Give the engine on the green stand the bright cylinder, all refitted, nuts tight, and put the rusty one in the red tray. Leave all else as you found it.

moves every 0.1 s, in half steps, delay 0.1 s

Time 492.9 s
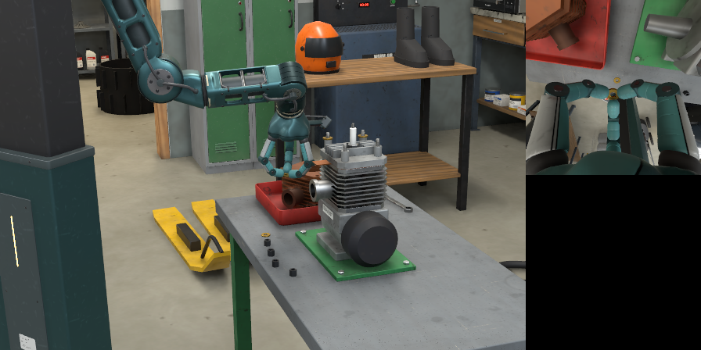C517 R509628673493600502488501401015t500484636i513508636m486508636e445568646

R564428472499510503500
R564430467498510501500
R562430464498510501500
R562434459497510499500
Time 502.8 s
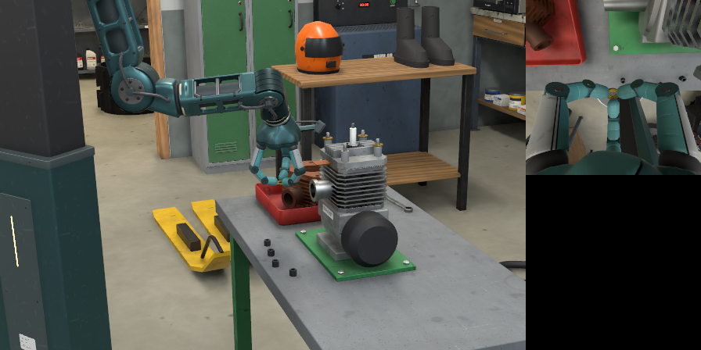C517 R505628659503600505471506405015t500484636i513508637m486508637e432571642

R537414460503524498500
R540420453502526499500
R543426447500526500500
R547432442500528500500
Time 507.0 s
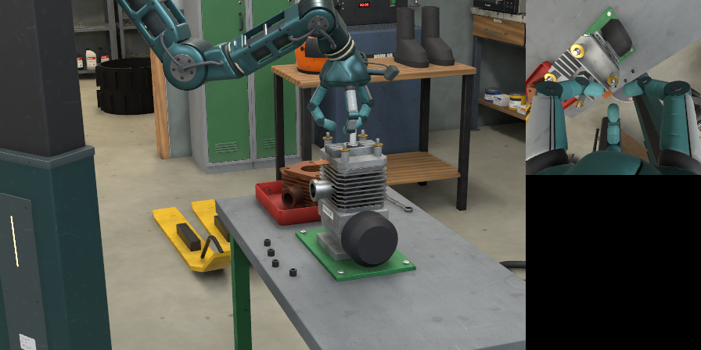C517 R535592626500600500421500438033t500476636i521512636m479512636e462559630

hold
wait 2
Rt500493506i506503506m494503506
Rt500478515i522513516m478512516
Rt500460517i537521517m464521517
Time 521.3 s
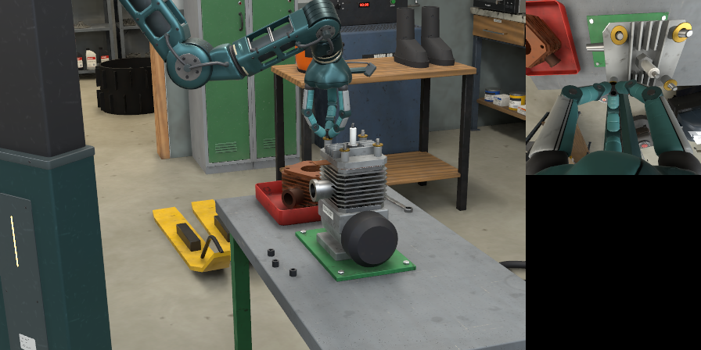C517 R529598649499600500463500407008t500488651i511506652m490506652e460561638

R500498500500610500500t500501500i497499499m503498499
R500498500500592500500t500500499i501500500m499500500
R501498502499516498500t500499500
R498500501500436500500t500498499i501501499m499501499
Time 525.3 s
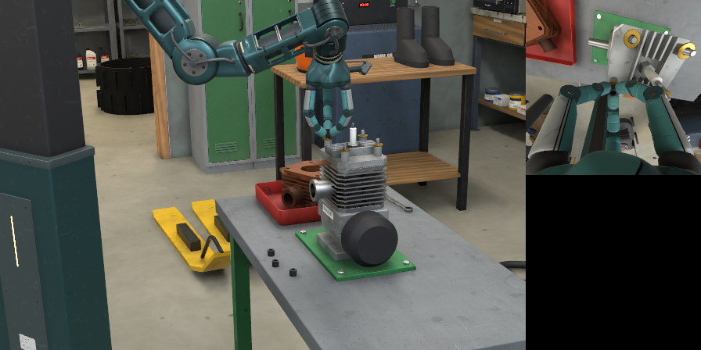C517 R529598649500600500495500400009t500487650i511506650m489506651e465558637

hold
hold
R500498500500546500500
R500498500500592500500
R499498503500608500500
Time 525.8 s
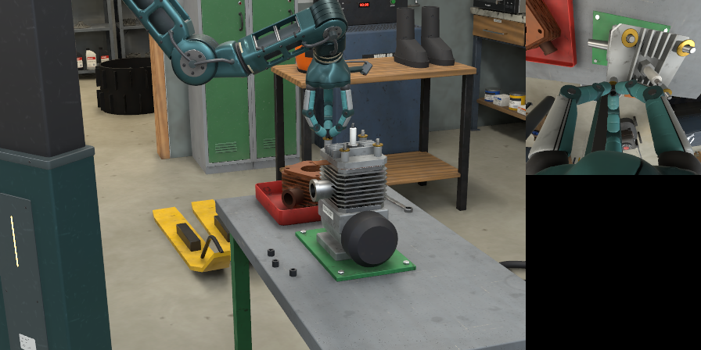C517 R529598649500600500482500402009t500487650i510506650m489506651e463559638

R499500503499608498500t500505498i492496496m510495495
R500500500499608498500t500502499i497498498m503498498
R501498502500594500500t500499500i500500499m499500500
R501500502500518500500t500499500i501500500
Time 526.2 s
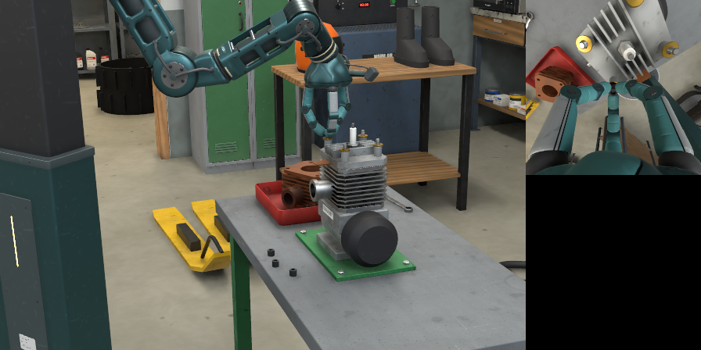C517 R529598649500600500416500446009t500487650i511506651m489506651e453565641

R498500501500436500500
R500500500500398500500
R502500499500390500500t500499502i503502501m500500501
R502500499500390500500t500497502i502501501m498501501
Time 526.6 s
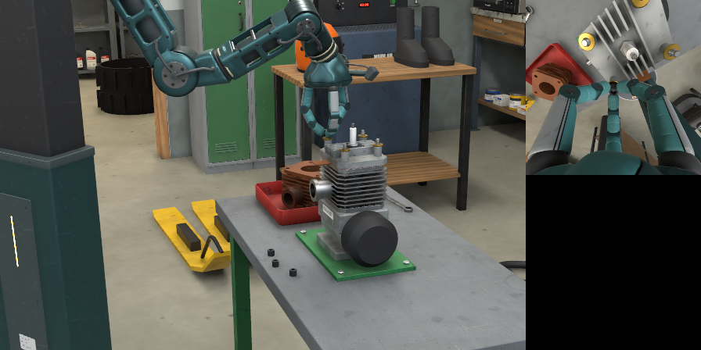C517 R529598649500600500432499427012t500486651i513507651m488507651e456563640

R500500500502400499500t500502499i496498498m505497498
R500500500503438501500t500507496i489494495m511494494
R500500500501484502500t500510495i486492493m514492492
R500498500498542501500
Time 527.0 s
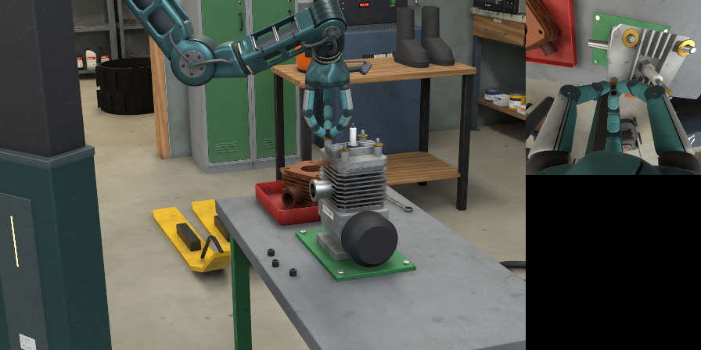C517 R529598649500600500494500400010t500487650i512507650m488507651e464558637

R500498500498588501500t500506497i490494494
R500498500500606500500
R498498501499608498500t500505498i492496496m509495495
R498500501499610498500t500502499i497498498m503498498
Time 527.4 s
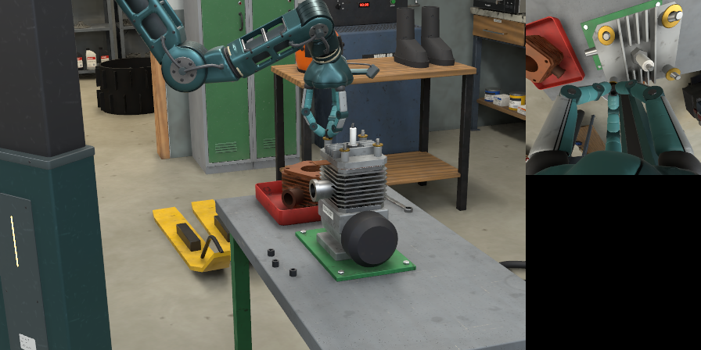C517 R529598649499600500444499417009t500487650i511506650m489506651e458562639

R501500502499594498500t500499500i501500500m499500500
R501498502500516500500t500499500m499501500
R498500501500434500500
R500500500500398500500
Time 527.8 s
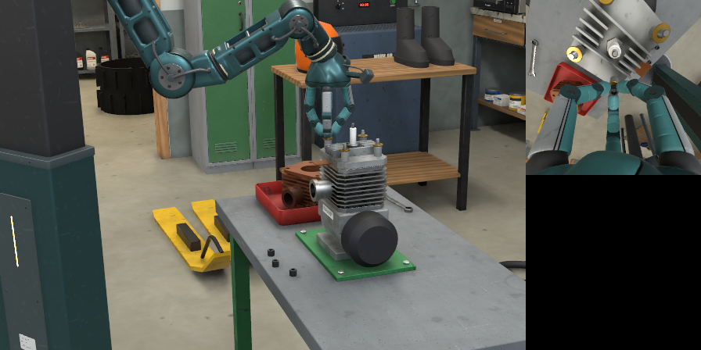C517 R529598649499600500410499457012t500486651i513507651m488507652e453565642

R502500499500392500500t500499502i503501501m501500501
R502500499503392501500t500497502m502499501
R500500500503400501500t500499500i498499500m503498499
R500500500500436500500t500505497i491495496m508495495
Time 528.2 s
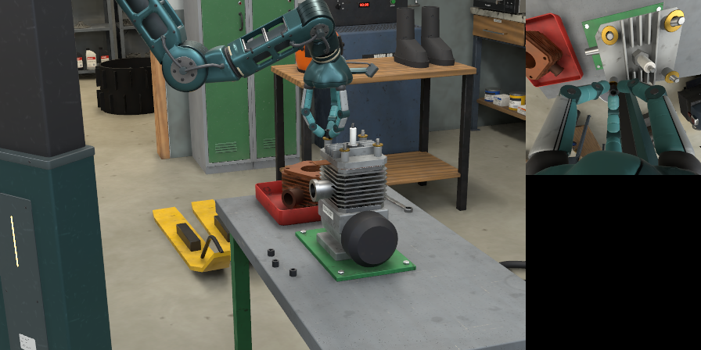C517 R529598649500600500468500405015t500484652i514508652m487508653e461560638

R500500500500484500500t500510494i486492492m513492491
R501500502500542500500t500509496
R500498500500588500500t500507497
R500498500500606500500t500505498i491495495m511494494
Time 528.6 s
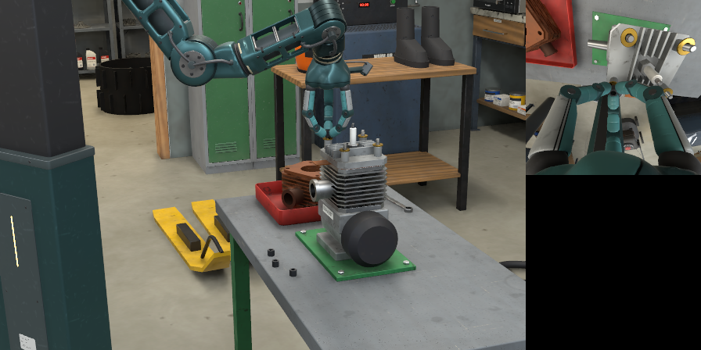C517 R529598649500600500481500402009t500487650i511506650m489506651e463559638

R500498500500608500500t500504498i493496496m509495495
R499498503500608500500t500502499i497499499m503498499
R501498502499594498500t500499500i501500500m499500500
R500498500499518498500
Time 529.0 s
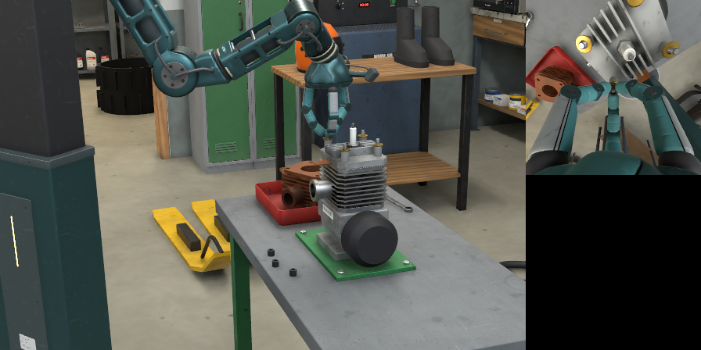C517 R529598649499600500416499446010t500487650i511507651m489506651e453564641

R498500501500436500500
R500500500500398500500
R500500500501390502500t500496502i503502502m501500501
R500500500501390502500t500498501i500500501m501499500
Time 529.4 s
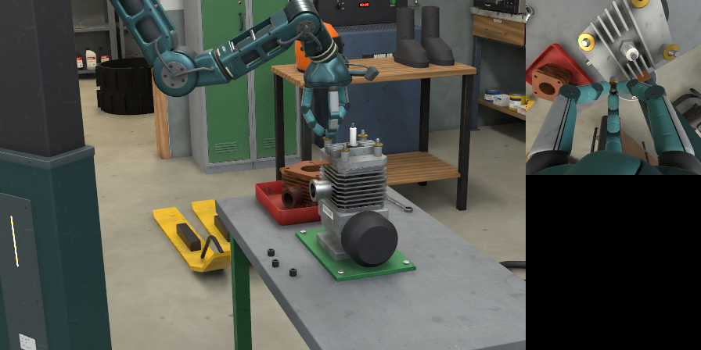C517 R529598649500600499432500427012t500486651i513507651m488507651e455563640

R501500502502400499500t500504498i494496497m507496496
R501500502502438499500t500509496i487493493m512493493
R502500499501484502500t500509496i487493493m514492492
R502500499498542501500i488493493
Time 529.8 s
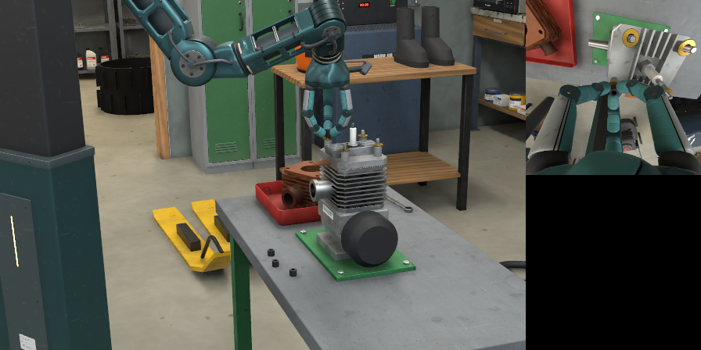C517 R529598649500600500494500400010t500487650i512507651m489507651e464558638

R500500500498588501500
R500498500500606500500i490494494
R500500500499608498500t500505498i492495496m509495495
R500500500499608498500t500502499i497498498m503498498
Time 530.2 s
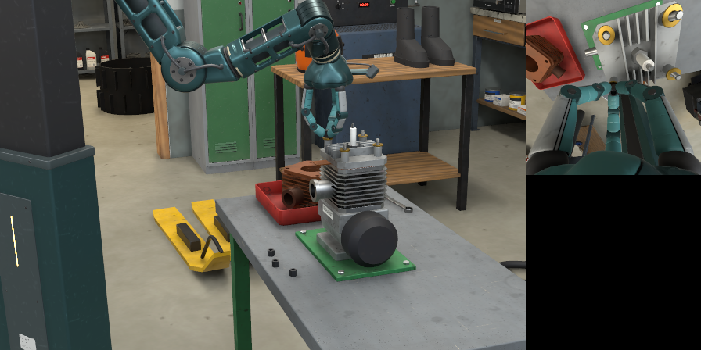C517 R529598649499600500444499417009t500487650i511506651m489506651e458562639

R500498500499594498500t500499500i501500500m499500500
R501500502500518500500t500499500
R500500500500436500500
R499500498500398500500
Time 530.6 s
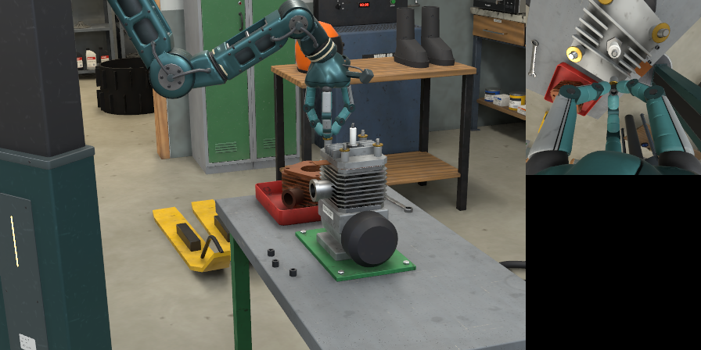C517 R529598649500600500410500457012t500486650i513507652m488507652e452565642

R500500500500390500500t500499502i502501501m499501501
R501500502501390502500t500499501i499499500m502499499
R501500502503400501500t500504498i493496496m508495496
R500500500503438501500t500509495i487492492m514492492
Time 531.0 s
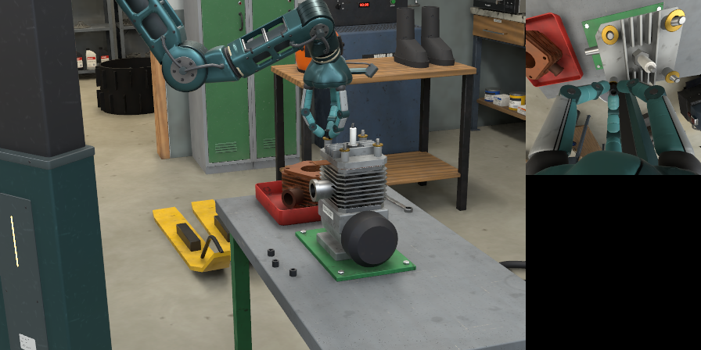C517 R529598649500600499468499405014t500485652i514508652m487507652e461560638

R502498499500484500500i487492493m514492492
R502498499500542500500
R500498500500588500500
R500498500499606498500
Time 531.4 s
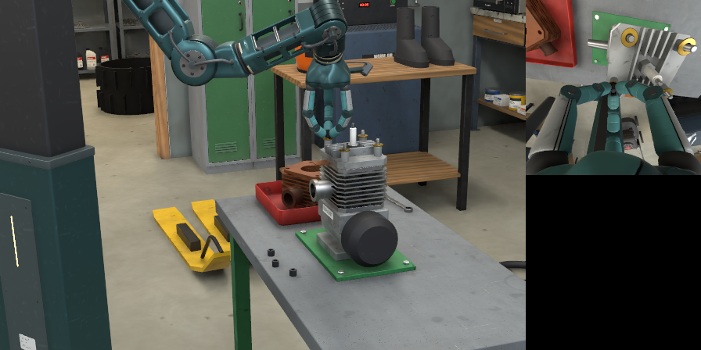C517 R529598649499600500481500402009t500487650i511506651m489506651e463559638

R501498502499610498500t500505497i492495495m509495494
R501498502500610500500t500502499i497498498m503498498
R501498502500594500500t500499500i501500500m499500500
R500498500499516498500t500499500
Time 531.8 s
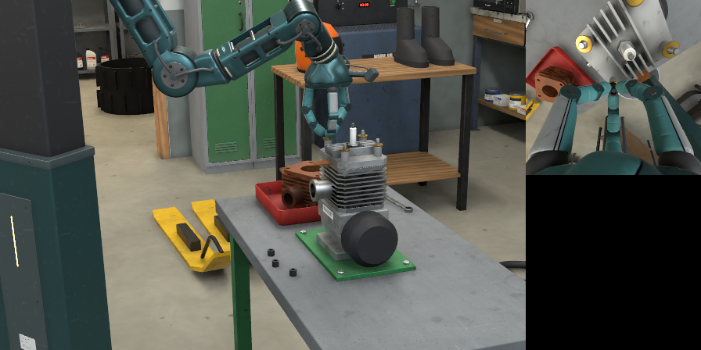C517 R529598649499600500415499447010t500487650i511507651m489507651e453565641

R498500501500434500500t500499500
R500500500500398500500
R502500499500392500500t500498502i502501501m501500501
R502500499501392502500t500496502m500500501
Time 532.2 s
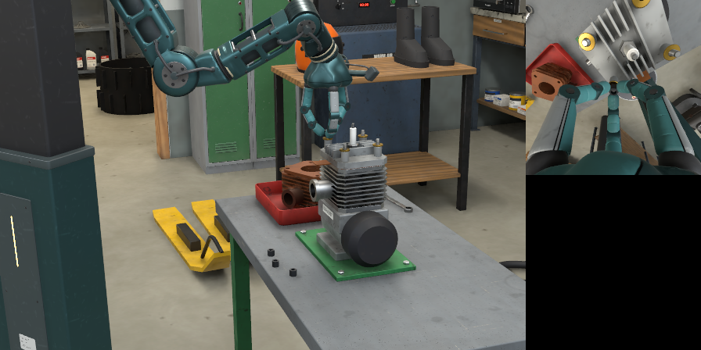C517 R529598649500600499432499426013t500485650i513507652m488507651e456563640

R500500500501398502500t500501500i496498498m504498498
R500500500503436501500t500507497i489494495m510494494
R500500500503478501500t500510495i486492492m514492491
R500500500500496500500
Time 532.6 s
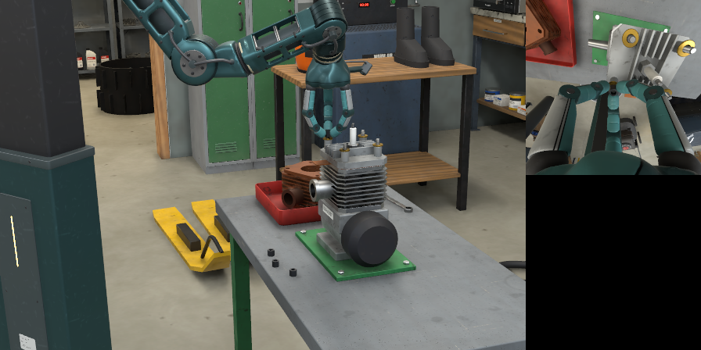C517 R529598649500600500494500400011t500486651i511507651m488507652e465558637

hold
hold
R501498502500548500500
R498498501500592500500
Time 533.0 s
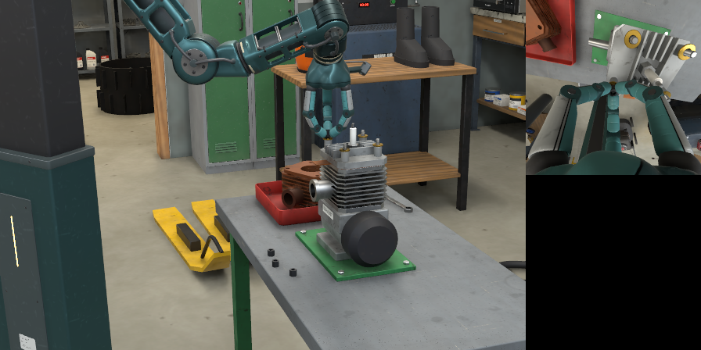C517 R529598649500600500496500400009t500487650i510506650m489506651e465558637

R498498501500608500500
R499500503500610500500t500504498i492495496m509495495
R499498503499608498500t500502499i497498498m503498498
R499498503499592498500t500499500i500500499m499500500
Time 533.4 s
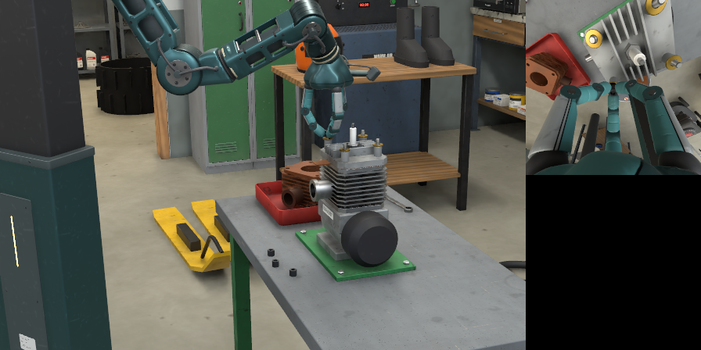C517 R529598649499600500428499431009t500487650i511506651m489506651e455564640

R501500502499518498500t500499500i501500500
R500500500498436501500
R500500500498398501500
R502500499500390500500t500499502i502501501m500500501
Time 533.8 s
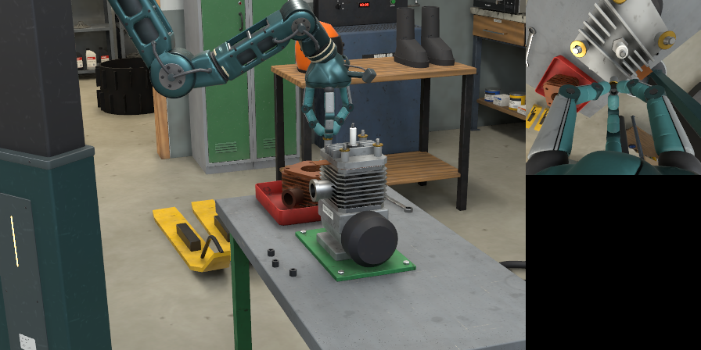C517 R529598649499600500419499442012t500486650i513507651m488507651e454564641

R502500499503392501500t500496502m499501501
R500500500503400501500t500501500i495497498m505497498
R500500500500438500500t500507496i489494494m511494493
R500500500500484500500t500510495i486492493m514492492
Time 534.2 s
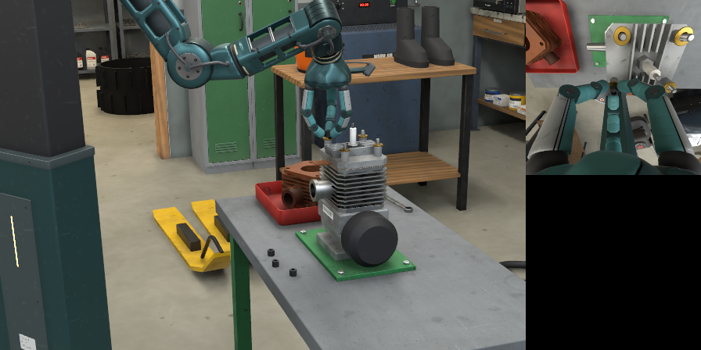C517 R529598649500600500485500401015t500483652i513508652m487507652e463559638

R500500500500542500500i488493493
R500498500500588500500
R499498503500606500500t500505498i491495495m511494494
R501498502500608500500t500504498i492496496m509495495
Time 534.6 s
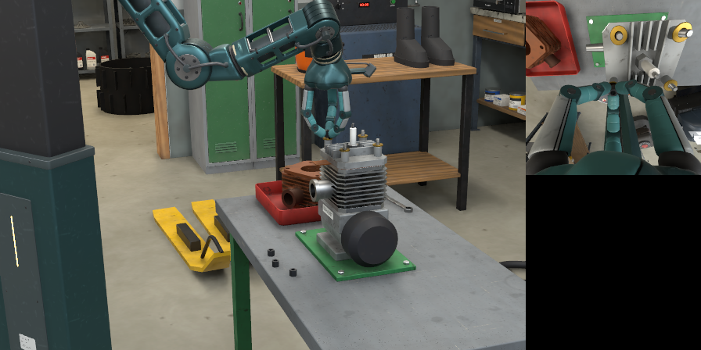C517 R529598649500600500462500407009t500487650i511506651m489506651e460561638

R500498500500608500500t500501499i497498498m503498498
R501498502499594498500t500499500i500500499m499500500
R499500503499518498500i501500500
R498500501500436500500
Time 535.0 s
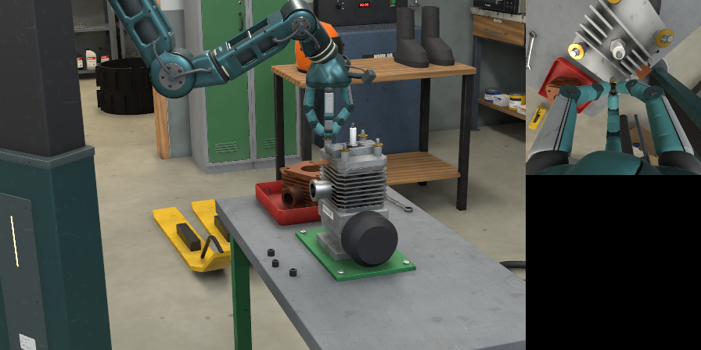C517 R529598649499600500408500461011t500486650i512507651m488507651e452565642

R499500498500398500500
R502500499500390500500t500496502i502501501m500500501
R502500499500390500500
R501500502502400499500t500501500i496498498m504498498
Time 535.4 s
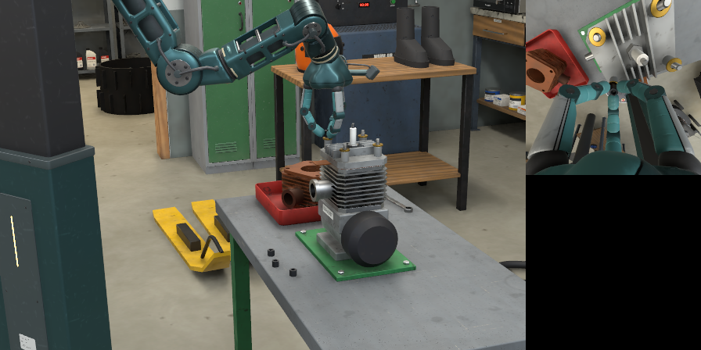C517 R529598649500600499449499414014t500485651i513508652m488507652e458562639

R501500502503438501500t500507497i490494495m510494494
R500500500501484502500t500511495i486492492m514492491
R500498500498542501500t500508496i488493493
R500498500498588501500
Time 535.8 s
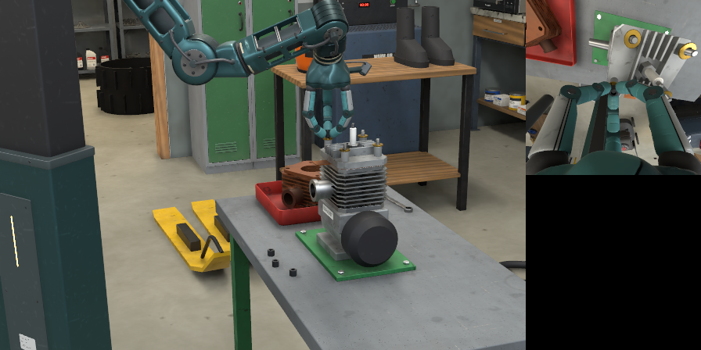C517 R529598649500600500494500400009t500487650i511506651m489507651e465558637

R500498500499606498500t500506497m512493493
R500498500499610498500t500504498i492495496m509495495
R498498501499610498500t500501499i497498498m503498498
R500498500499594498500t500499500i501500500m499500500
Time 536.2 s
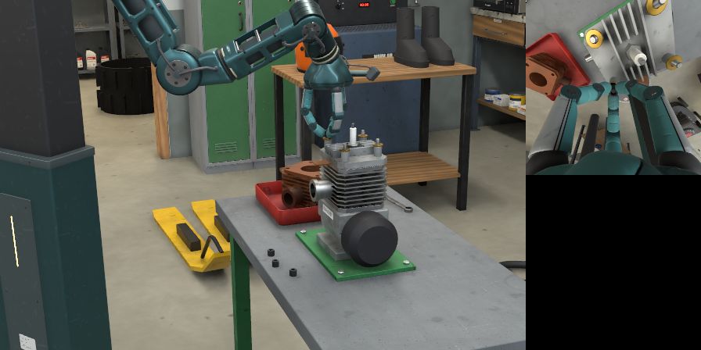C517 R529598649499600500428499430009t500487650i511506651m489506651e455564640

R500498500500516500500
R498500501500434500500
R500500500500398500500
R500500500503392501500t500496502i502501501m500500501
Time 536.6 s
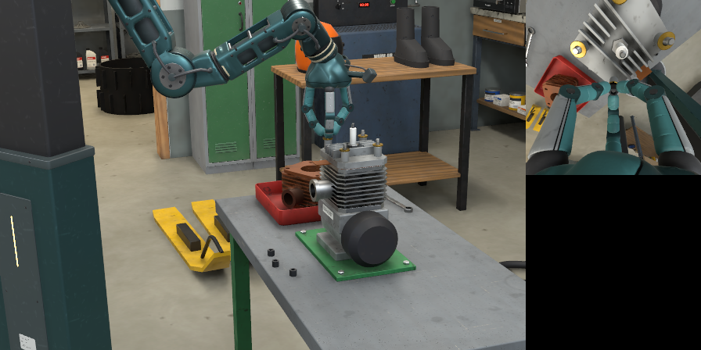C517 R529598649500600499419499442012t500486650i513507651m488507651e454564641

R500500500503392501500m499501501
R501500502500400500500t500502500i496497498m504497498
R501500502500436500500t500508496i489494494m511494494
R501500502501484502500t500511495i486492492m514492492
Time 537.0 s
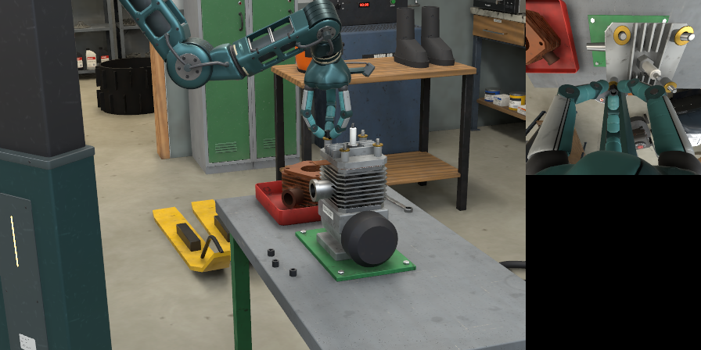C517 R529598649500600499485499401015t500484652i513508652m487507652e463559638

R500498500500542500500
R500498500500588500500t500506497
R500498500500606500500t500505498i490494495m511494494
R500498500499610498500t500504498i492495496m509495495
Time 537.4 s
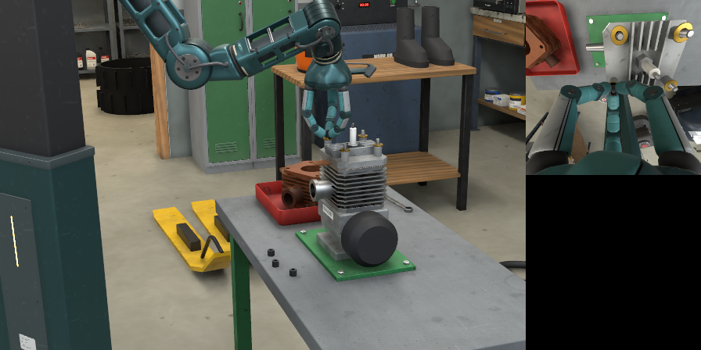C517 R529598649499600500463500407009t500487650i511506650m489506651e460561638

R498498501499610498500t500502499i497498498m503498498
R501498502499594498500t500500499i500500499m499500500
R501500502500518500500t500499500i501500500
R498500501500436500500
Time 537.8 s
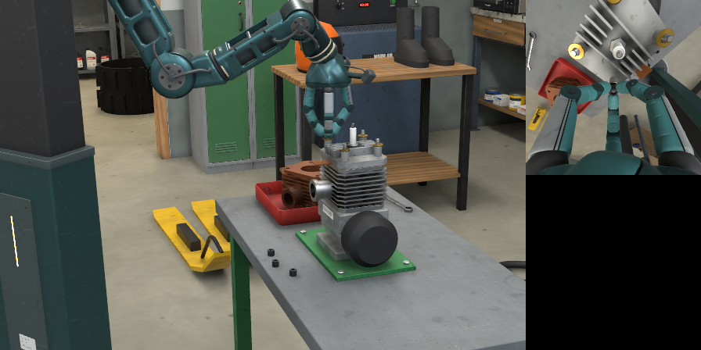C517 R529598649499600500408500461011t500487650i512507651m488507652e452565642

R499500498500398500500
R502500499500390500500t500499502i502501501m500500501
R500500500501390502500t500497502
R501500502503400501500t500501499i496498498m504498498
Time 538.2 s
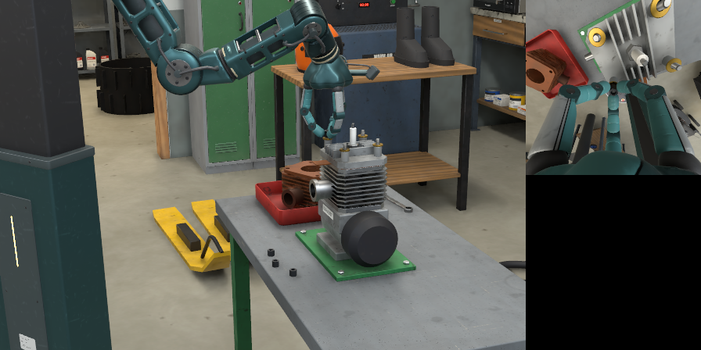C517 R529598649500600499449499414014t500485651i513508651m487507652e458562639

R501498502502438499500t500508496i489494495m511494494
R500498500500486500500t500511495i485492492m515491491
R500500500500542500500
R500500500500586500500t500505498i490494495m512493494
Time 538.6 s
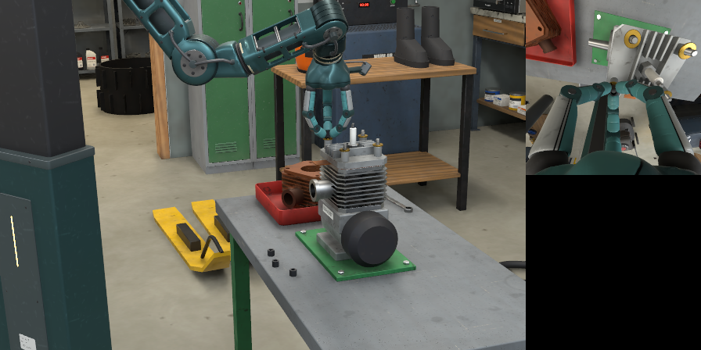C517 R529598649500600500493500400009t500488650i511506651m489506651e464558638

R500498500500606500500t500506497i490494494m512493493
R500500500500610500500t500505498i491495496m510494495
R500500500500610500500t500502499i497498498m503498498
R500500500499592498500t500499500i500500499m499500500
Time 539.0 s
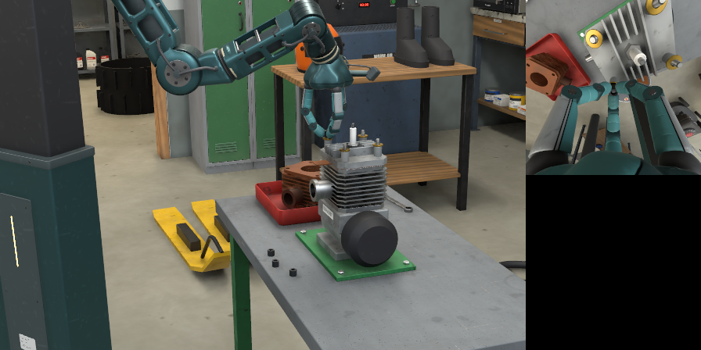C517 R529598649499600500428500431009t500488650i511506651m489506652e455564640

R498500501499516498500t500499500i501501500m499501500
R498500501500436500500t500499500
R500500500501398502500
R502500499500390500500t500497501i502501501m501499500
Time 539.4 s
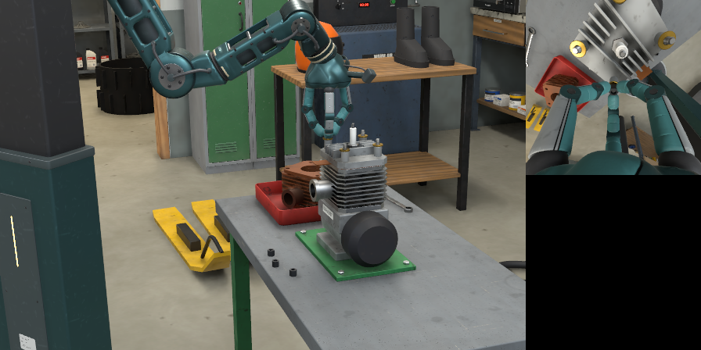C517 R529598649500600500419500442012t500486651i513507651m488507652e453564641

R502500499500390500500m503498500
R501500502500400500500t500501500i498499499m503498498
R501498502503438501500t500506498i491495496m509495495
R500498500501478502500t500510495i486492492m514492491
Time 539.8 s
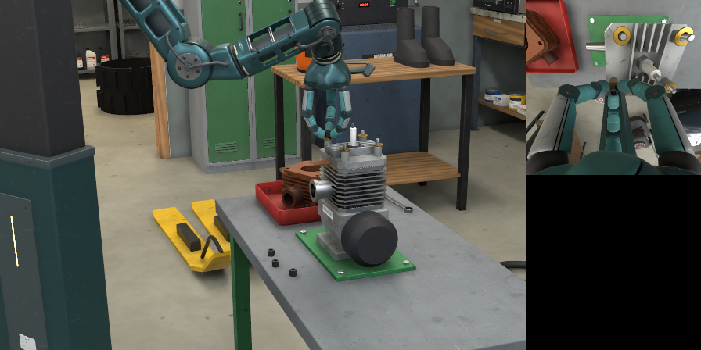C517 R529598649500600499485499401014t500484652i514508652m488507652e463559638

Rt500509496
R500498500500500500500t500505498i491495495m511494494
Rt500503499i493496496m508495495
hold
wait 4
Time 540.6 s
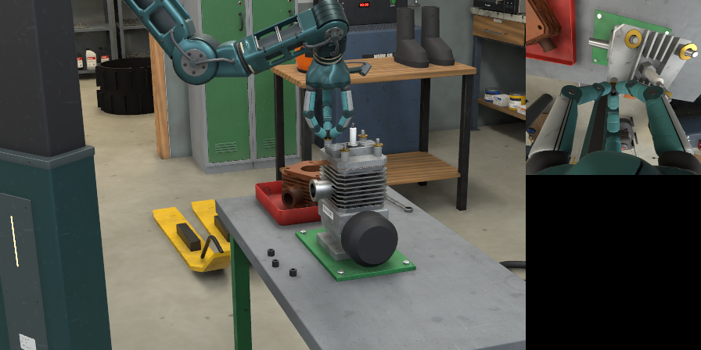C517 R529598649500600500495500400009t500487651i511506651m489506651e465558637

hold
R500498500500546500500
R500498500500592500500
R500496500499608498500t500504498m509495495
R500498500499608498500i494497497m508496496
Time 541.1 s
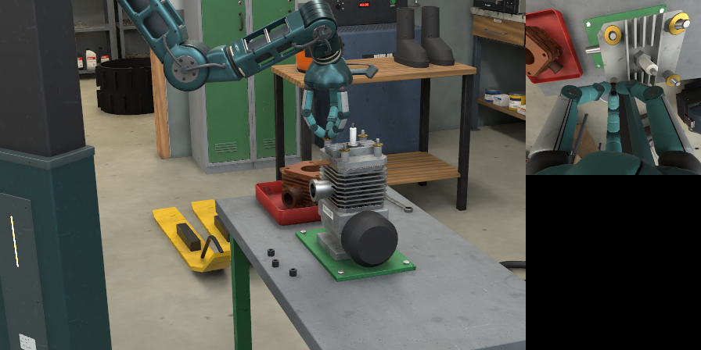C517 R529598649499600500453500412009t500487651i511506651m489506651e460561638

R498498501500608500500t500501500i498499499m503498499
R500498500500592500500t500499500i501500500m499500500
R500498500500516500500t500499500m499501500
R498498501500436500500t500499500i501501500
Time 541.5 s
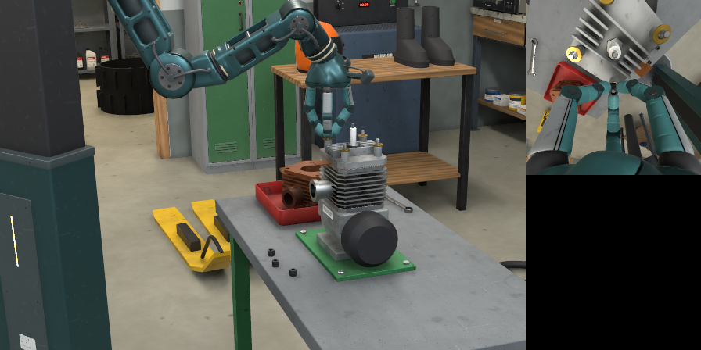C517 R529598649499600500408500462012t500486651i512507651m488507652e452565642

R500500500500398500500
R500502500500392500500t500500501i502501501m501499500
R500500500500392500500t500498501
R500500500502400499500t500502499i496498498m505497498
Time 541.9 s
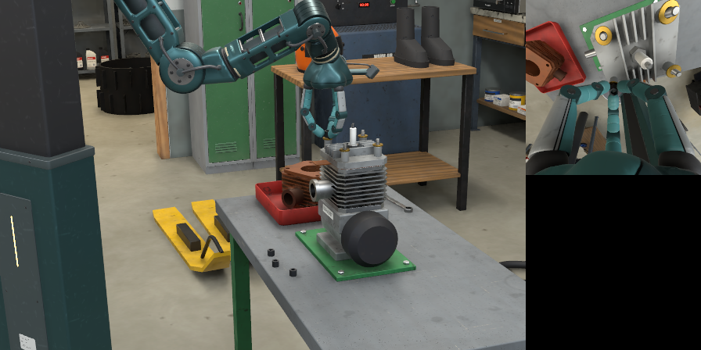C517 R529598649500600499458499409014t500485652i514508652m487507652e458562639

R502500499503436501500t500507497i490494495m510494495
R502500499501484502500t500510495i486492493m514492492
R500498500498542501500
R500498500498588501500i490494494
